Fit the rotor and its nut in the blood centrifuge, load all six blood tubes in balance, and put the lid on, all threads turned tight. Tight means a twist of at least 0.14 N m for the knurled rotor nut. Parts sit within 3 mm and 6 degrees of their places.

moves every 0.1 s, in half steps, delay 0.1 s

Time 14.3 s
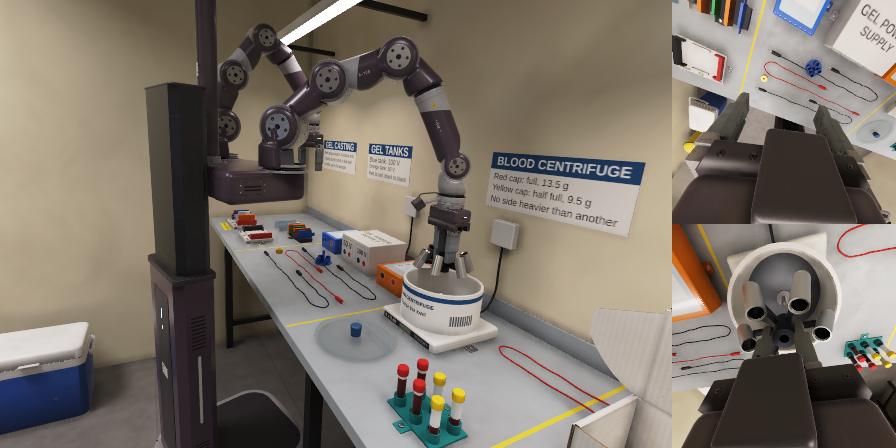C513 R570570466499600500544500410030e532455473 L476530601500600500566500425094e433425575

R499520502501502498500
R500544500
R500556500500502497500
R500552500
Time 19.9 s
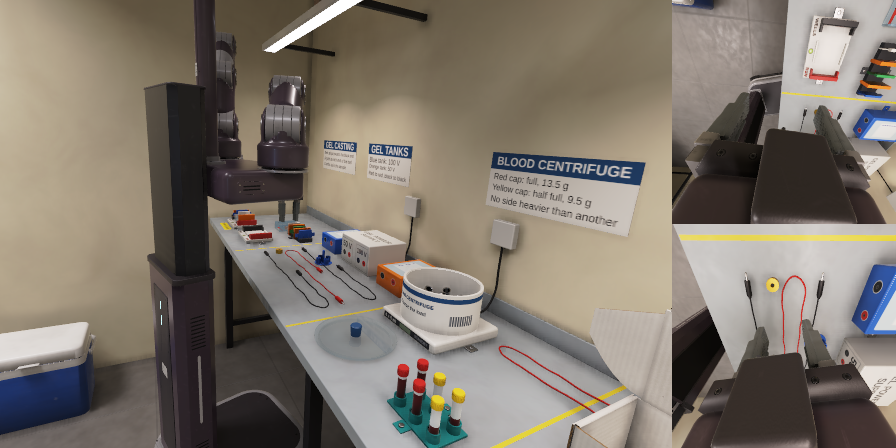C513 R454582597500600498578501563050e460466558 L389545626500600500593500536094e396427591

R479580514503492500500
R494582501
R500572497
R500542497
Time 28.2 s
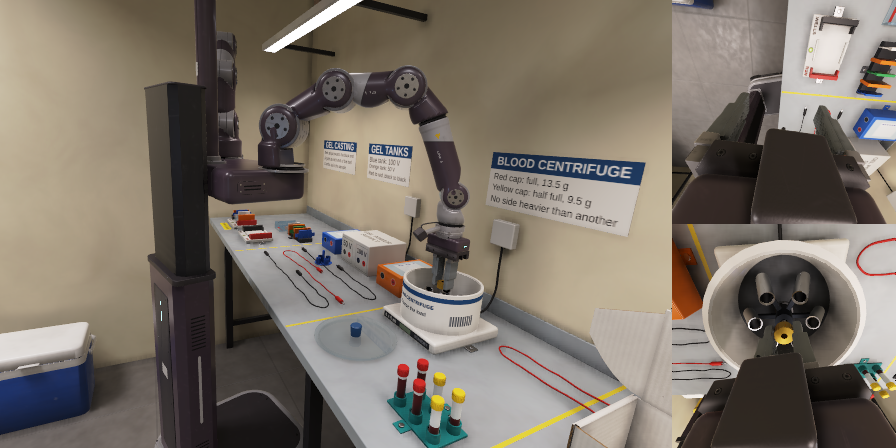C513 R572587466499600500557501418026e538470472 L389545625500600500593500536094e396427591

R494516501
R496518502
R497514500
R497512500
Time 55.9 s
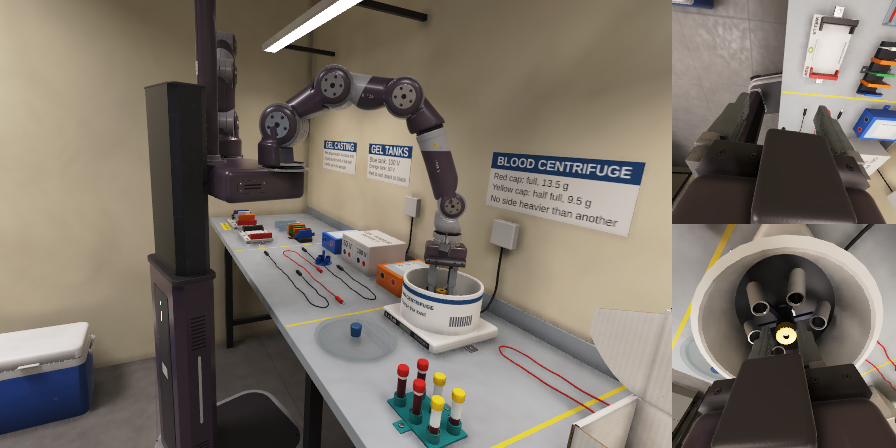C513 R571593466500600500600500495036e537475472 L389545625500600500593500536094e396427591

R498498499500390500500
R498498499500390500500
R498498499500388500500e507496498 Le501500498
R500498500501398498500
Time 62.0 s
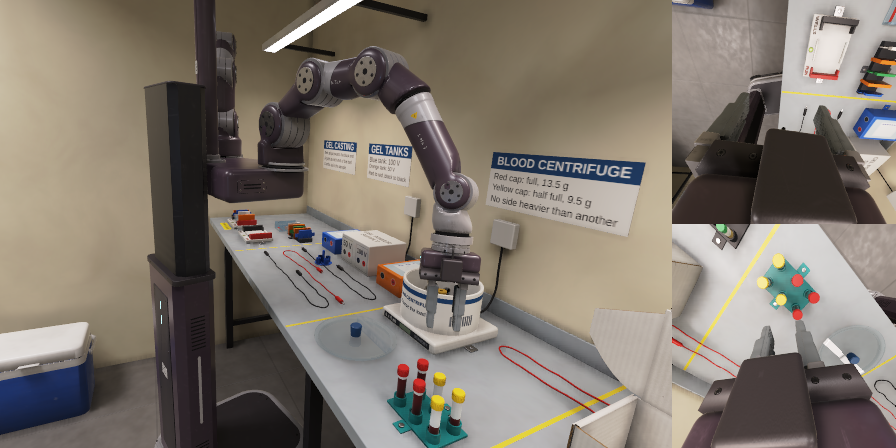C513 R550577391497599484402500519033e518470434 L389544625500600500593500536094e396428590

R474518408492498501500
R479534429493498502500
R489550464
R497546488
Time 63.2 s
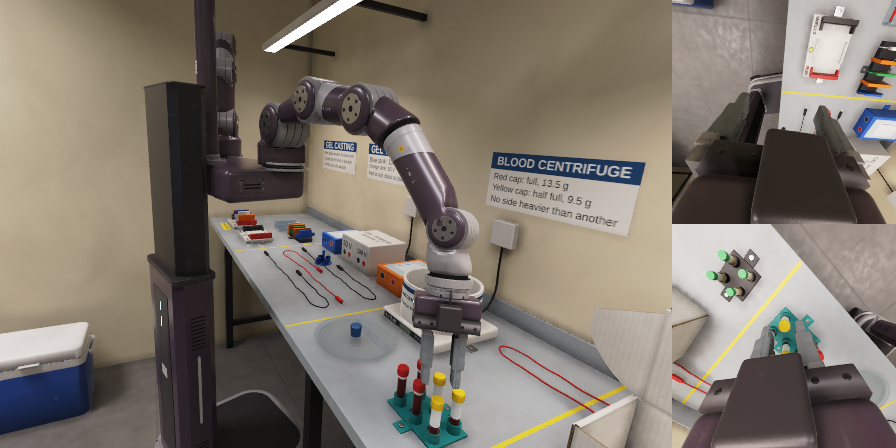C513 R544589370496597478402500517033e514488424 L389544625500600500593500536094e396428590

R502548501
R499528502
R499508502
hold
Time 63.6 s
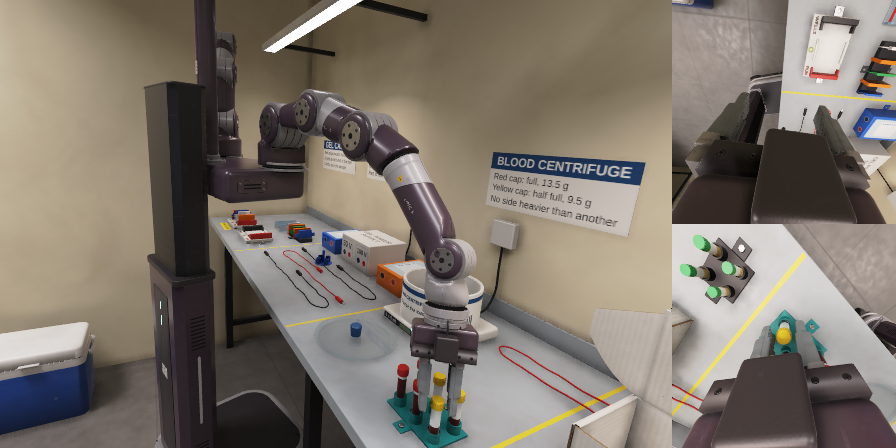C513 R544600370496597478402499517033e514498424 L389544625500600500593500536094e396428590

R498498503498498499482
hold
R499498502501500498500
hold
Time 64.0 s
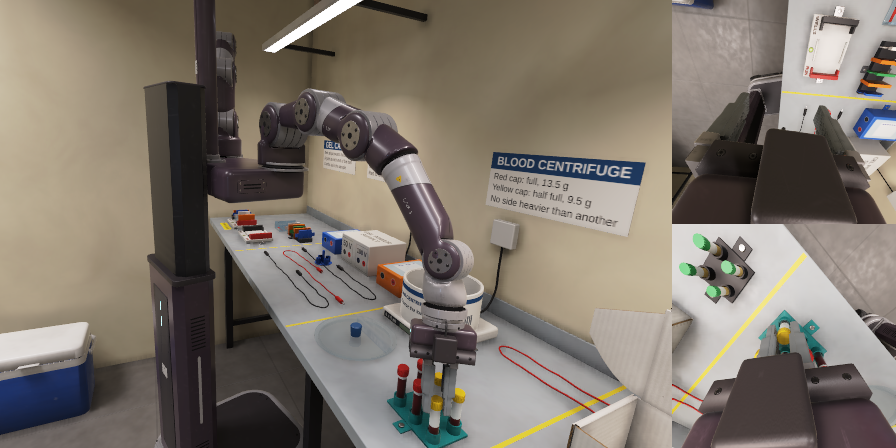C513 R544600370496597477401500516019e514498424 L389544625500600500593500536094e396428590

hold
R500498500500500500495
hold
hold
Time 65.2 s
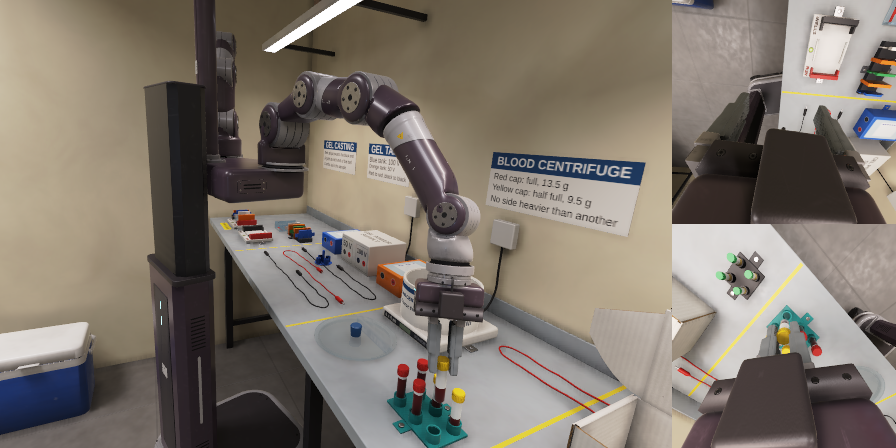C513 R544580370497597478401501516019e513482425 L389544625500600500593500536094e396428590

R514412548506490505500
R522434574511484506500
R527460593515478506500
R529482605518476506500
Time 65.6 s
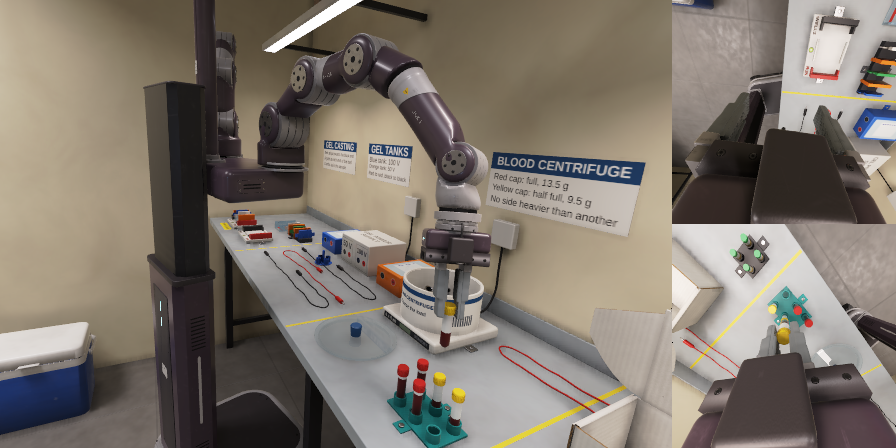C513 R547564379497598481400498509019e514465431 L389544625500600500593500536094e396428590

R531494609516476505500
R531498609518474503500
R530500610518474503500
R529498607516474502500
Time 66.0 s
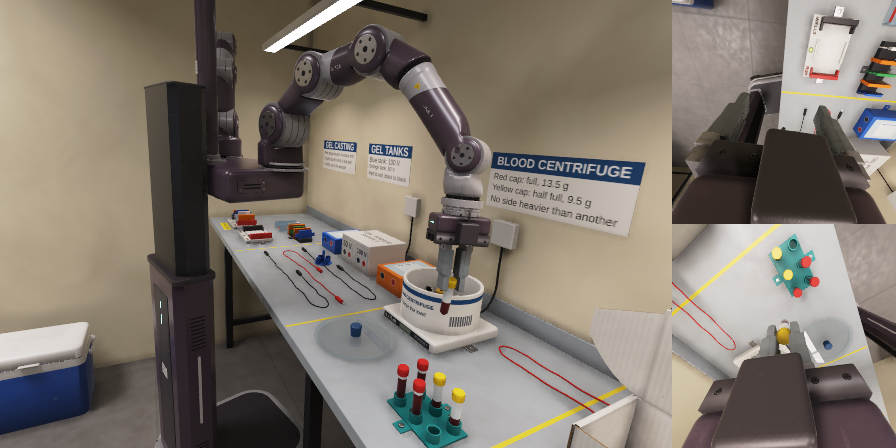C513 R555562404496600493401495488019e518459440 L389544625500600500593500536094e396428590

R531498609517474500500
R531500609517476500500
R530500606517476500500
R531498609517474500500
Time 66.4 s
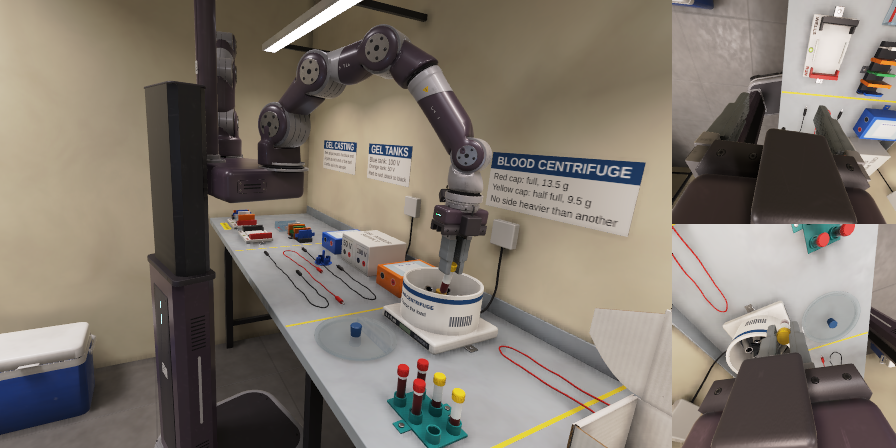C513 R562562427495600503405497469019e523456449 L389544625500600500593500536094e396428590

R531498609518474499500
R529500607517474498500
R526508605517476498500
R521518598515478496500
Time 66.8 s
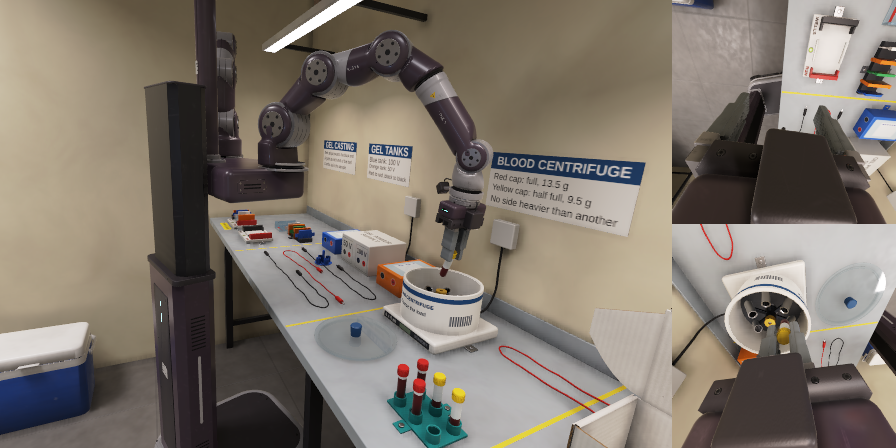C513 R569563450494599514412502452019e527456459 L389544625500600500593500536094e396428590

R512538584512484497500
R499554564508490499500
R491560546
R487556530
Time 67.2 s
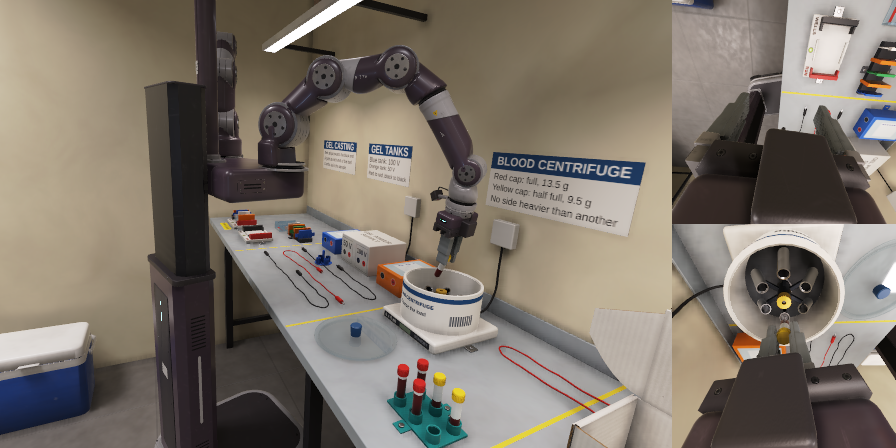C513 R571572466493598521418506443019e532461466 L389545625500600500593500536094e396428590

R489534514
hold
R497498500
hold
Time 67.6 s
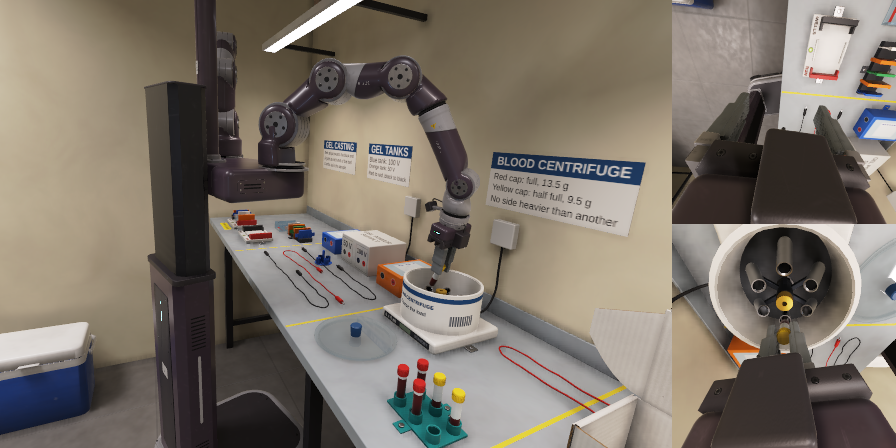C513 R570578469494598521418507443019e534466467 L389544625500600500593500536094e396428590

hold
hold
R497514508498500499500
R492530514497500498500
R490538517
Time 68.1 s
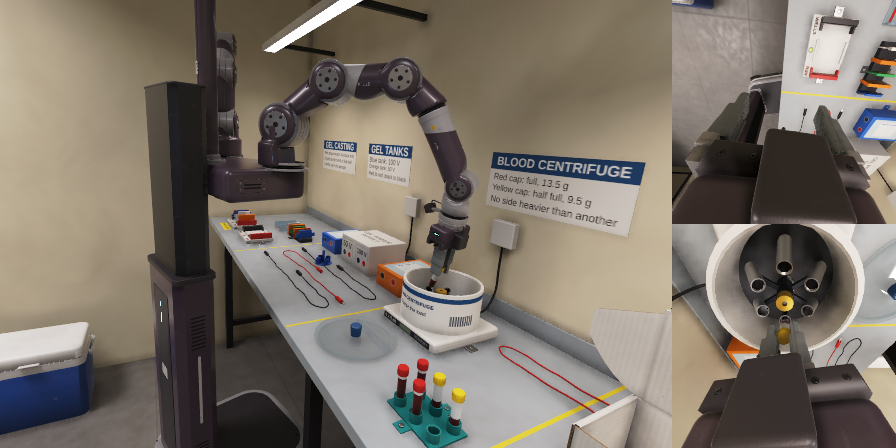C513 R569580470494598520418507443019e535466468 L389544625500600500593500536094e396428590

R488540519498500499500
R488544519
R490542517
R492526511
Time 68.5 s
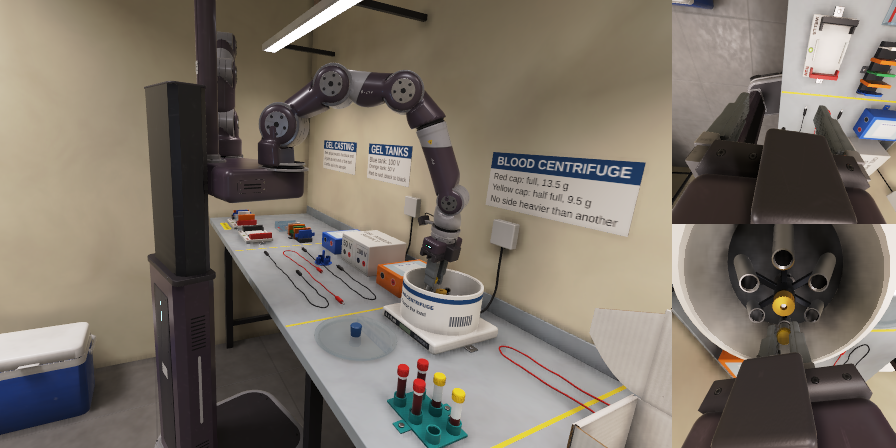C513 R567590474494598519418506443019e537472470 L389545625500600500593500536094e396428590

R498506503
hold
hold
hold
R496502502500500500510
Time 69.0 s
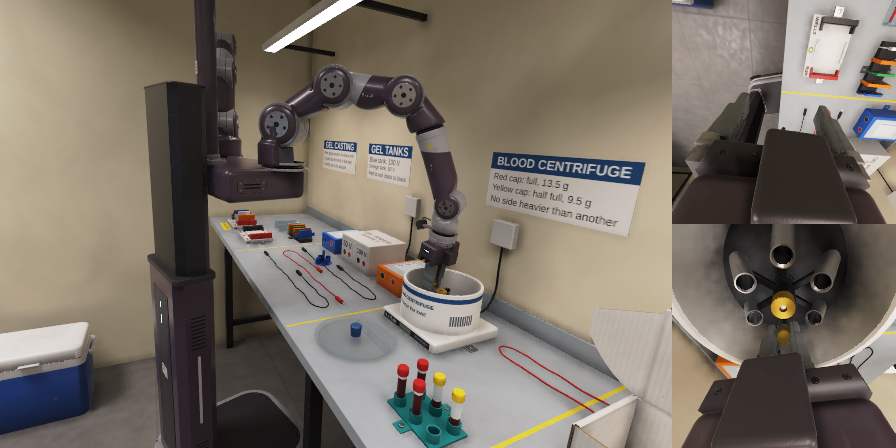C513 R567592475495598519418507443019e537475471 L389545625500600500593500536094e396428590

R496502502500500500506
hold
hold
R503482492
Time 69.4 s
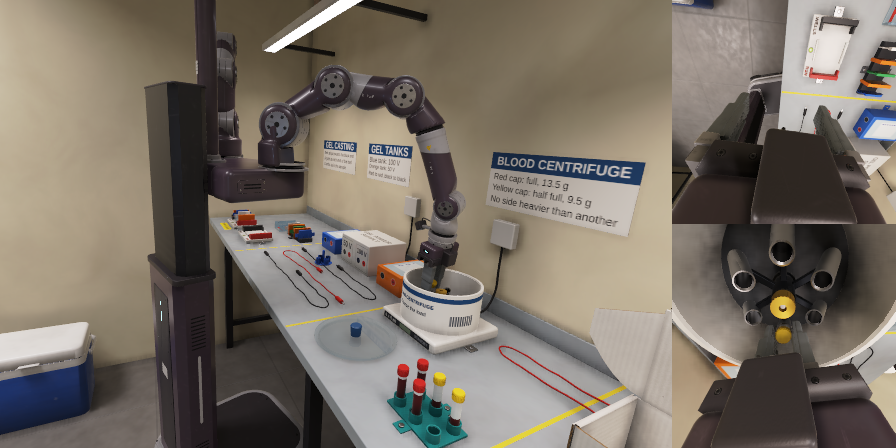C513 R567592475495598519418507443025e537475471 L389545625500600500593500536094e396428590

R509454482
R508436463500496497500
R502432441499488494500
R491448426497480490509
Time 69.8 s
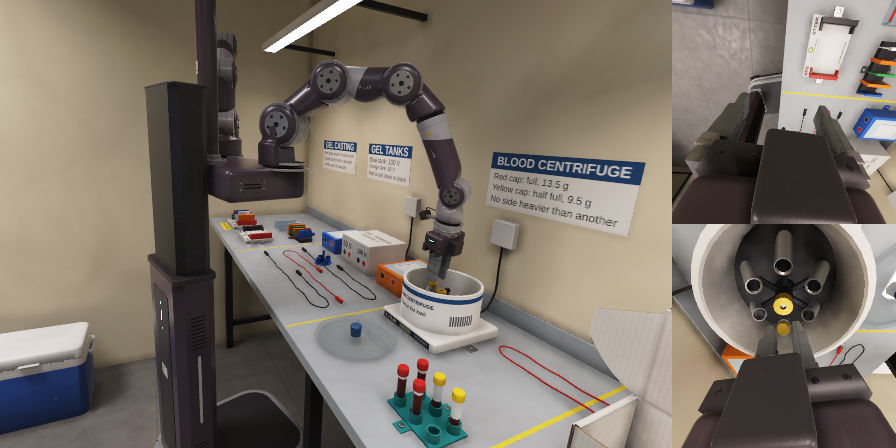C513 R568584471496598519419508442025e535469469 L389545625500600500593500536094e396428590

R482472418496472485500e478468453 Le501500498
R474490418495470484500
R472498418492468484500
R472500421492468484500
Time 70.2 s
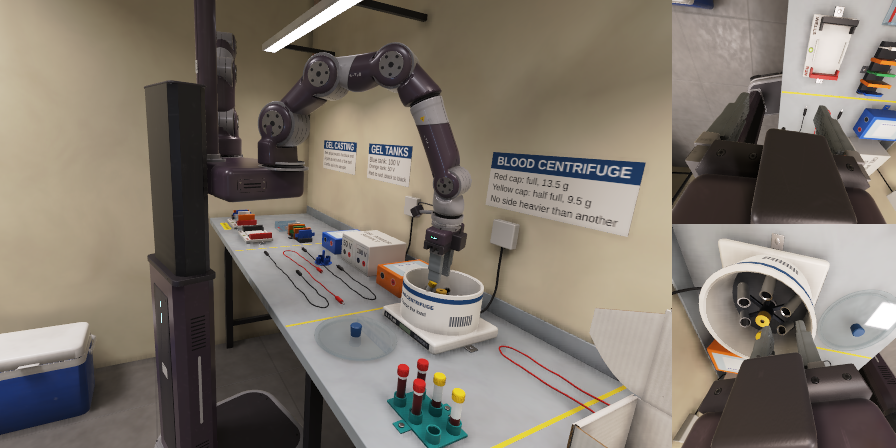C513 R564577452504599516434515426034e530462459 L389544625500600500593500536094e396428590

R472498418490468483500
R470498420490470483500
R472498421489470484500
R472500421488468486500
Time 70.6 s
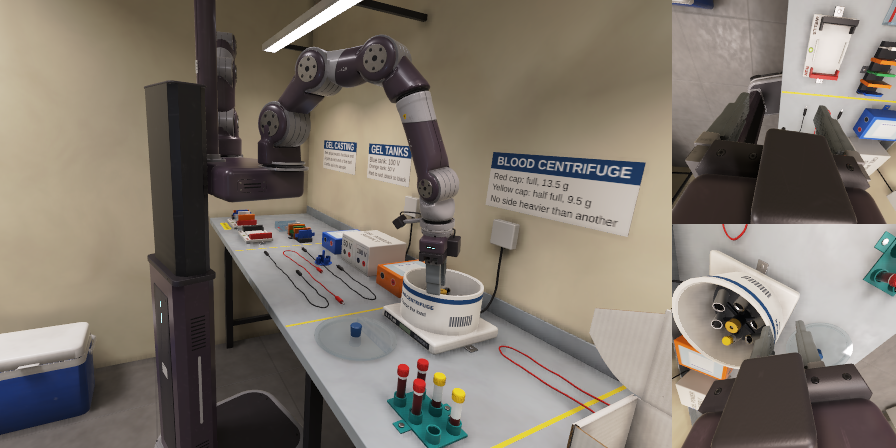C513 R558577435514598512456517412034e522461449 L389544625500600500593500536094e396428590

R473500419488468486500
R472498421486470485500
R472498421486470485500
R472500421485470486500
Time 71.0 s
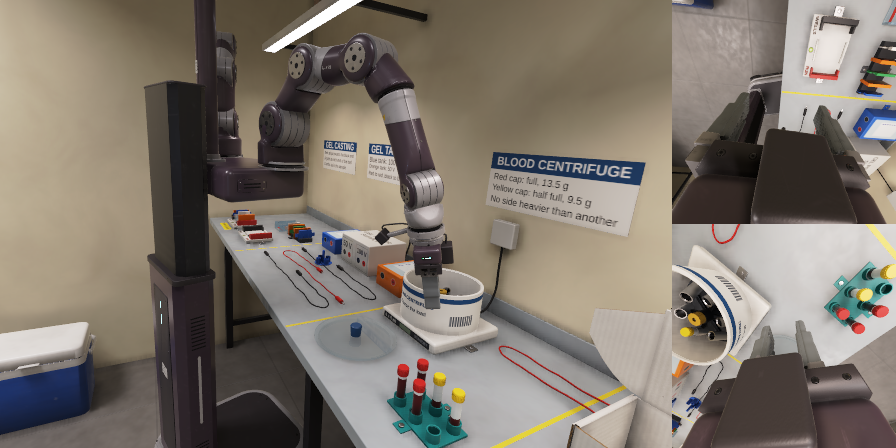C513 R552577417523597508480513403034e514463440 L389544625500600500593500536094e396428590

R472502421485470486500
R474514425485470486500
R477532435486474489500
R483548452489482492500
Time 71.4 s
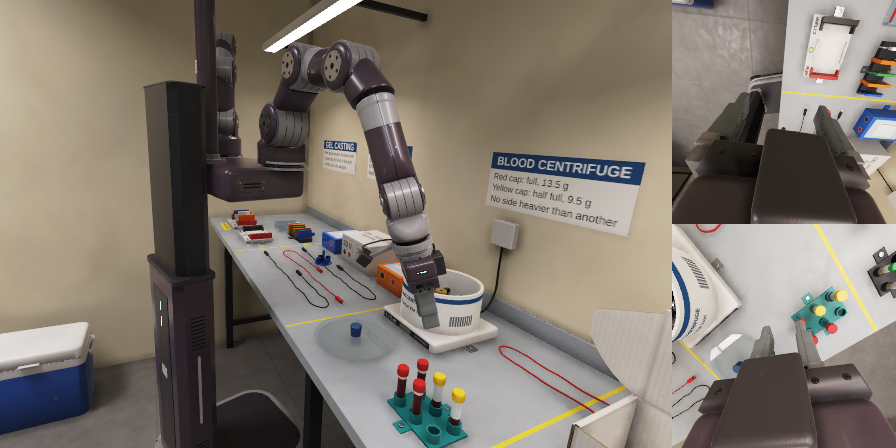C513 R547579400532595504503504400034e505468432 L389544625500600500593500536094e396428590

R494558478495492496500
R498550496
R500522503
hold
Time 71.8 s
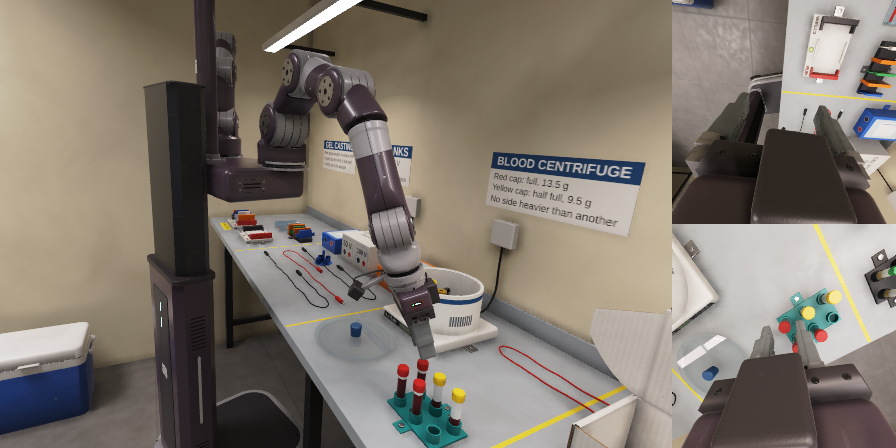C513 R545590395534594504509501400034e503479428 L389544625500600500593500536094e396428590

hold
hold
hold
hold
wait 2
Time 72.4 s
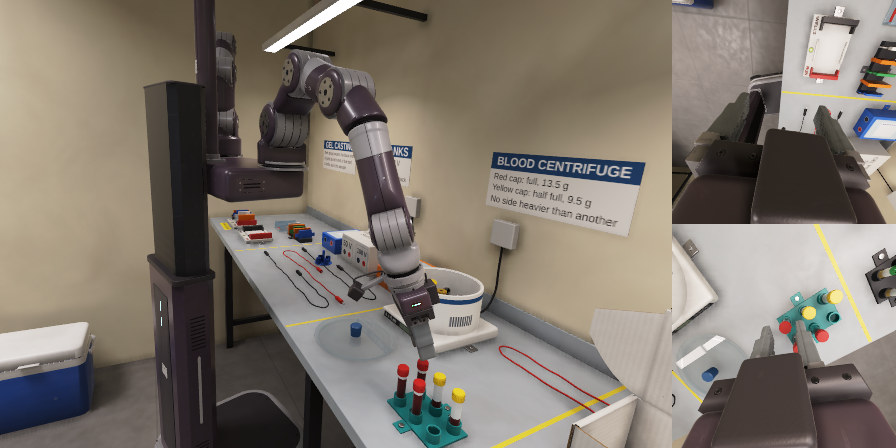C513 R545590396534594503509500400034e503480428 L389544625500600500593500536094e396428590

R500498503
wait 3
R504520501 Le503506490
R509540502498498499500
R506544502
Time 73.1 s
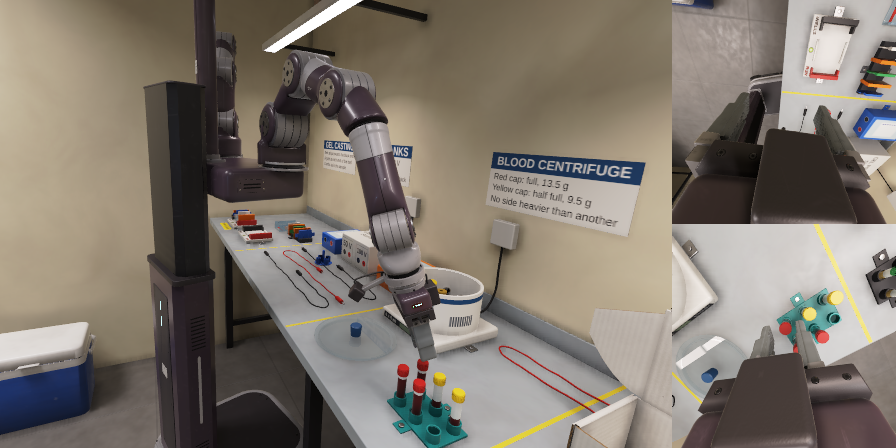C513 R546592396534594503509500400034e504482428 L389545625500600500593500536094e396428590

R502538501
R499524502
hold
hold
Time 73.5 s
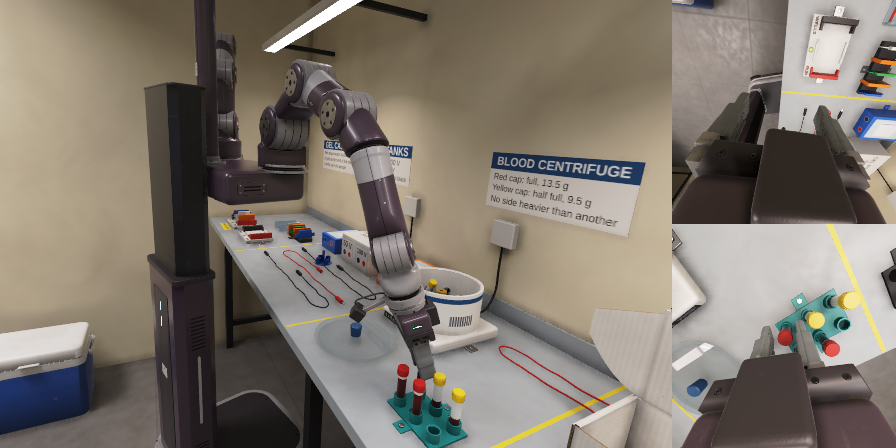C513 R546600396535594503510500400034e504489427 L389544625500600500593500536094e396428589

R499496502500500500482
hold
R500498500
hold
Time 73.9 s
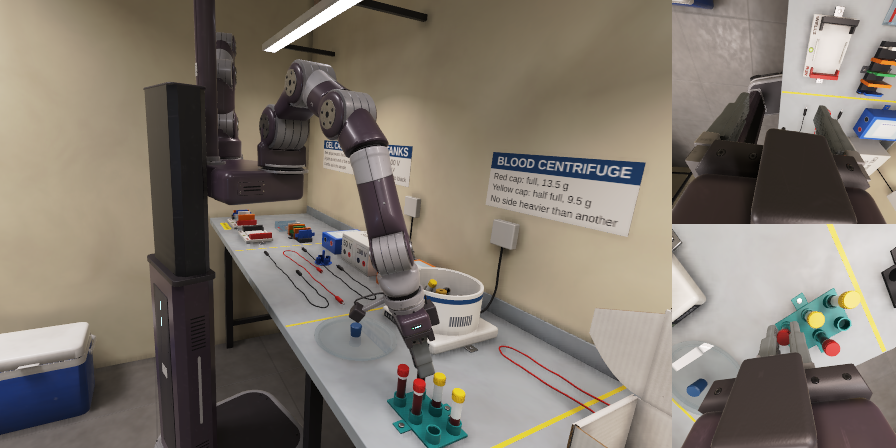C513 R546600396535594503510500400019e504489427 L389544625500600500593500536094e396428589

hold
R499498502500500500495
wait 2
R502466501
R502432501
R499406502
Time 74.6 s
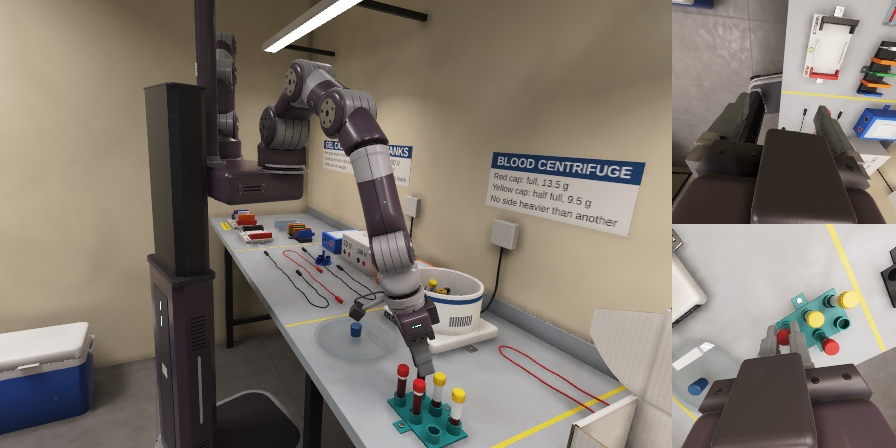C513 R546597396535594503509500400019e504487427 L389544625500600500593500536094e396428589

R499394504
R503388512500502503500
R509396524501504506500
R521416548501508508500
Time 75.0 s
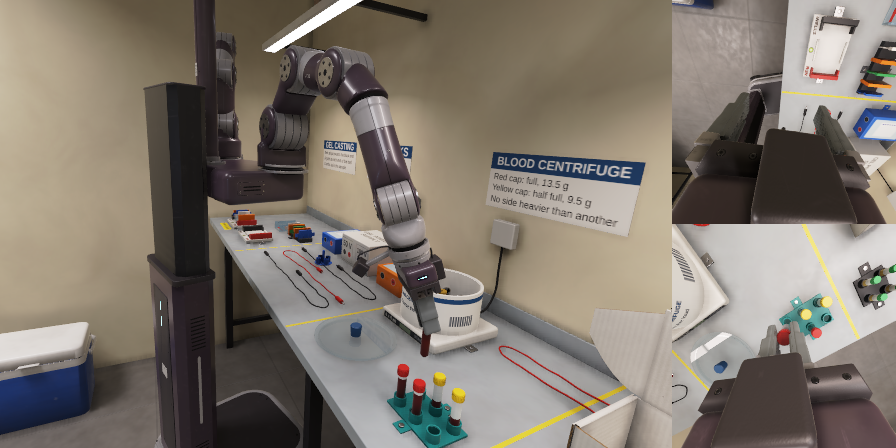C513 R547576397534594502508499400019e502468432 L389544625500600500593500536094e396428589

R532438574502514514500
R538464592502518517500
R542484600500520517500
R543496603500520517500
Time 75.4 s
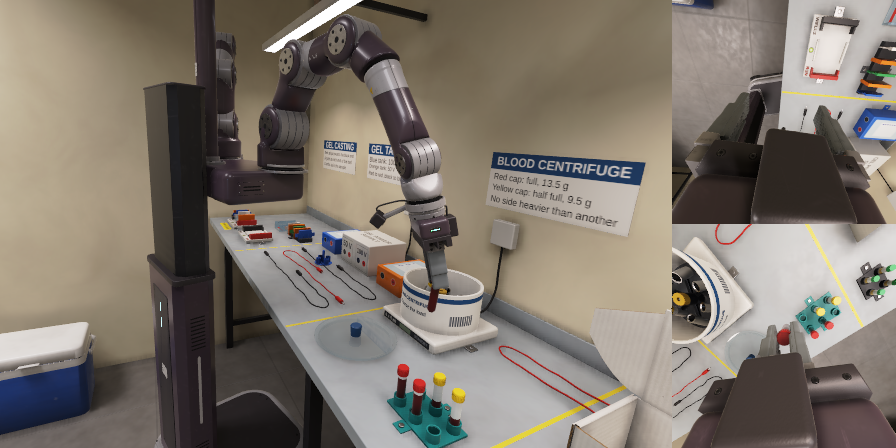C513 R552563410525597500499500400019e507454443 L389544625500600500593500536094e396428589

R541498601500520517500
R541500601500520517500
R540500600498520516500
R540500603497520518500
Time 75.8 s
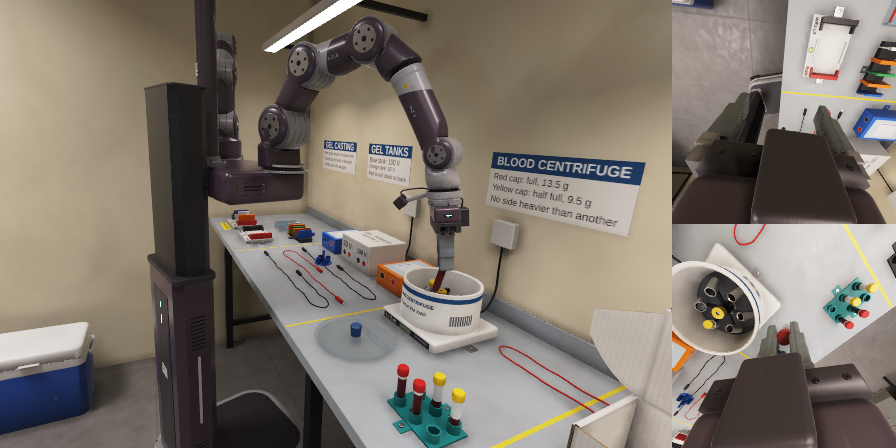C513 R561562432511599495484497401019e518451456 L389544625500600500593500536094e397428589

R540500600497520518500
R535506599497522518500
R529514595496520515500
R510536576497516510500
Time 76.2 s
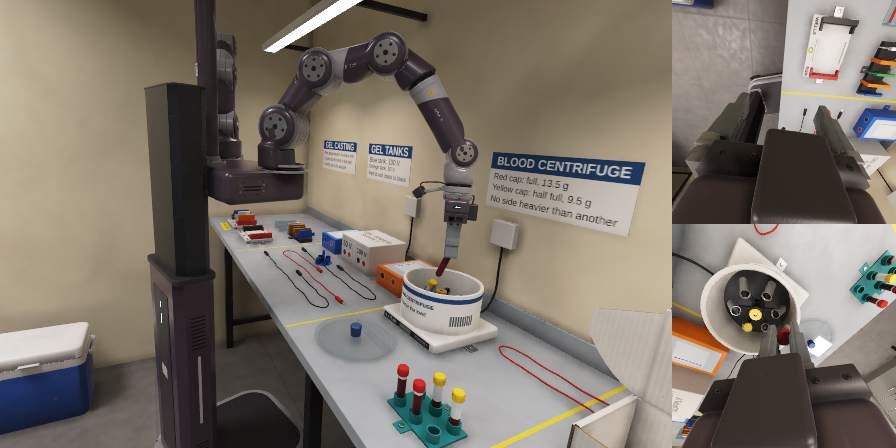C513 R570563454496599490470490405019e527455470 L389545625500600500593500536094e396428589

R492556554497512508500
R477564528
R474558508
R480534500
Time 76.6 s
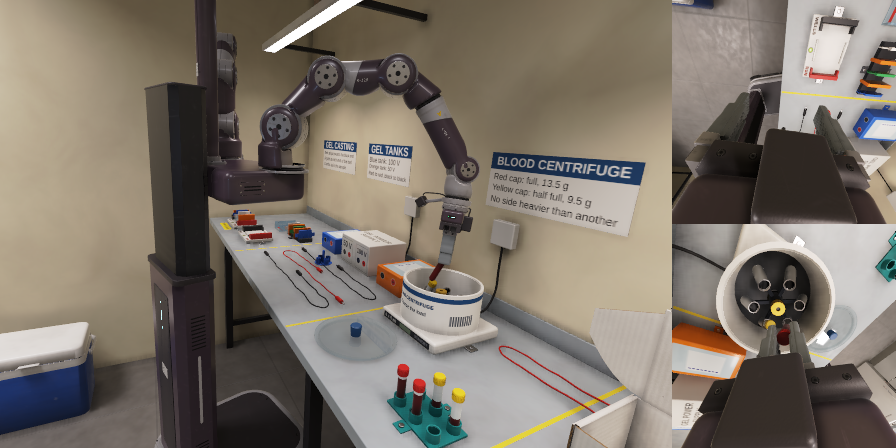C513 R570574466488599488462484409019e533463478 L389545625500600500593500536094e396428589

hold
hold
hold
hold
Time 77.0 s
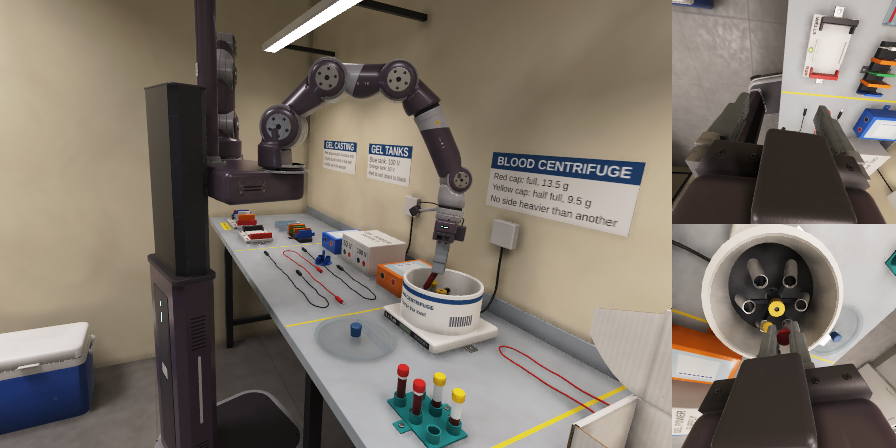C513 R568578466489599488462485409019e534466478 L389545625500600500593500536094e396428589

hold
hold
R498498496
hold
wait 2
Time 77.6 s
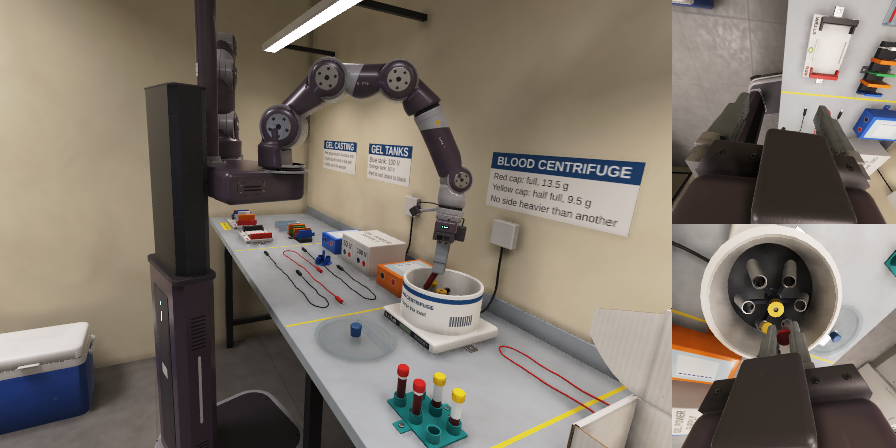C513 R568578466489599489462485409019e534466477 L389545625500600500593500536094e396428589

R492512497501500498500
R486528495502502497500
R480538497
R477542500
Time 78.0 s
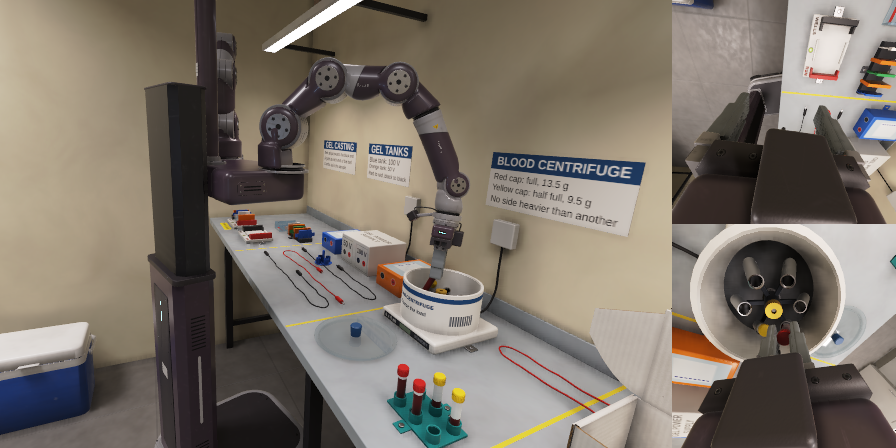C513 R566582465490599490461486409019e534467476 L389545625500600500593500536094e396428589

R476544502
R477542500
R484526501
hold
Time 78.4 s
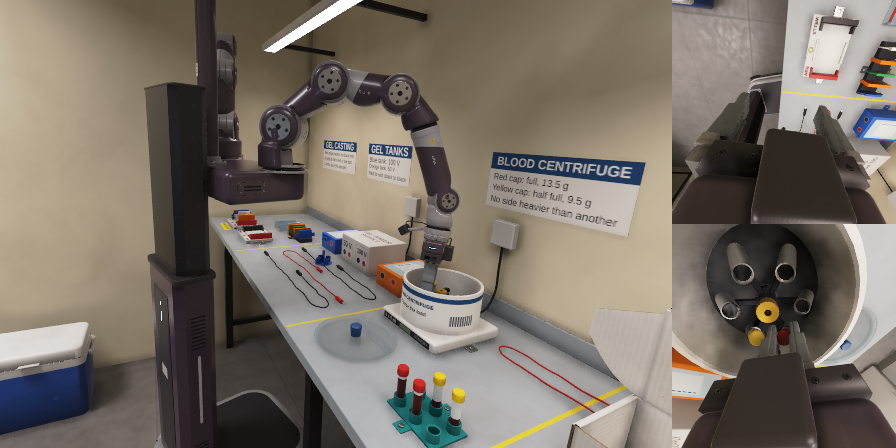C513 R562592465490599490461487409019e535473476 L389545625500600500593500536094e396428589

hold
R496502499502500501510
R496502499502500501506
hold
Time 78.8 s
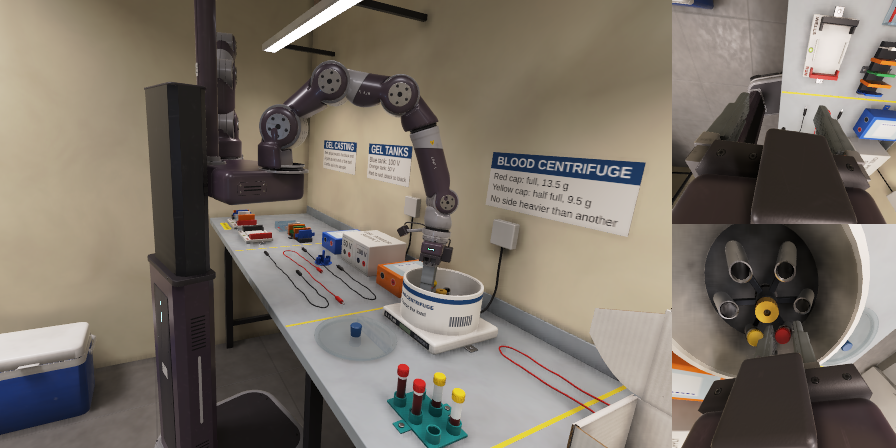C513 R561592465490599490461487409029e535474476 L389545625500600500593500536094e396428589

R500496500
R506480499
R520452497
R526434485499494502500
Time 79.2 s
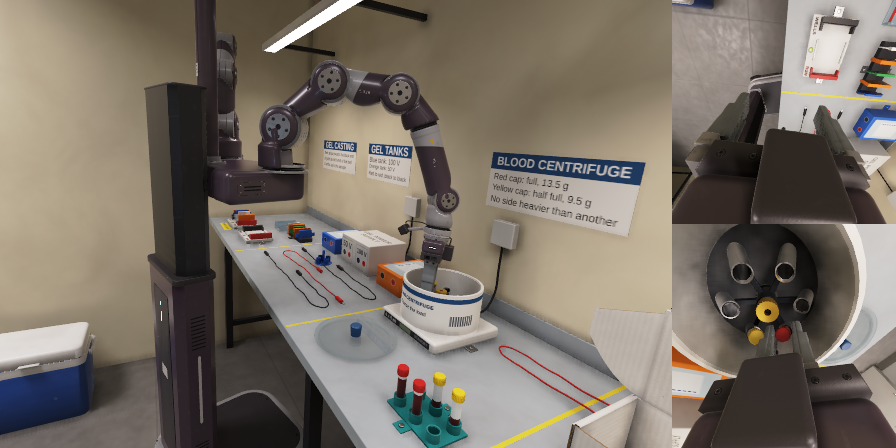C513 R563589465490599490461487409025e535473476 L389544625500600500593500536094e396428589

R524432465498482503500
R511450446499472504509
R497476435498464506500
R487494430498462506500
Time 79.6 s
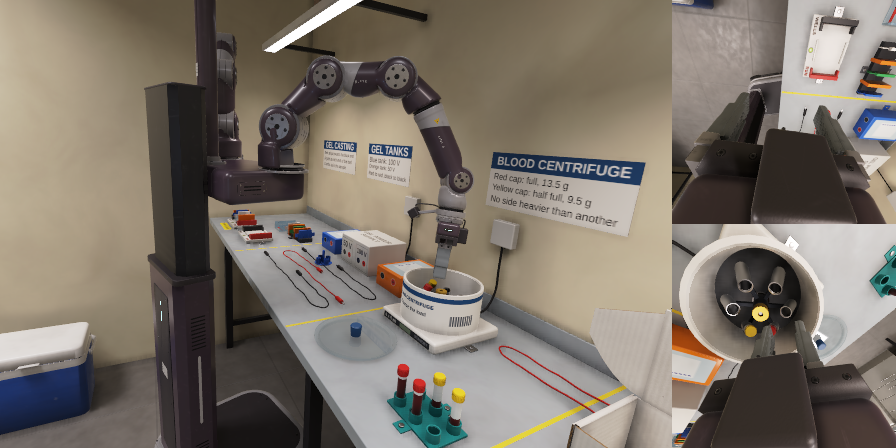C513 R566577457490599488476486404034e533465473 L389545625500600500593500536094e396428589

R483498430498462506500
R482498431498462506500
R482498431497462508500
R482500431497462508500
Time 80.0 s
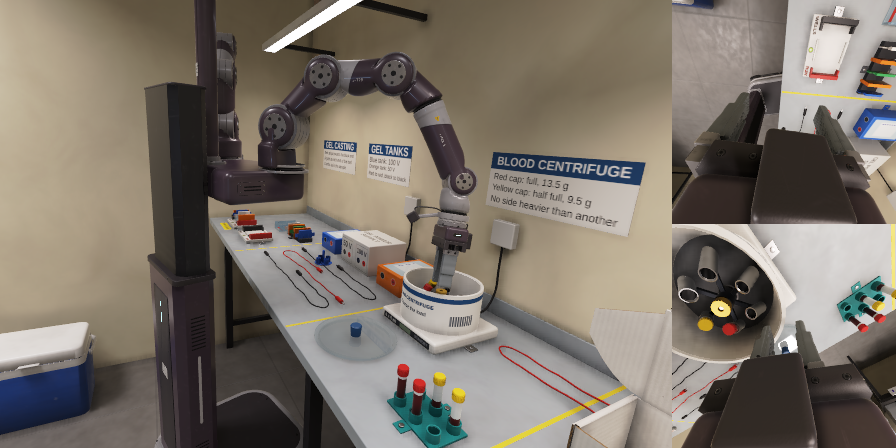C513 R563577443489598485502485401034e531465465 L389544625500600500593500536094e396428589

R483500432498464509500
R485498431498464509500
R485498431497464508500
R483498432497464508500
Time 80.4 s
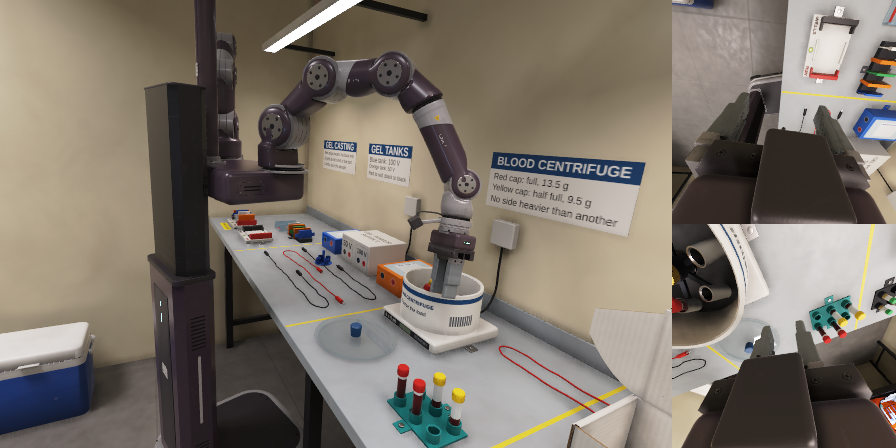C513 R560577428488597481530485406034e529466457 L389544625500600500593500536094e396428589

R483498432498462509500
R483498432497462510500
R483498432497464510500
R483498432497464510500
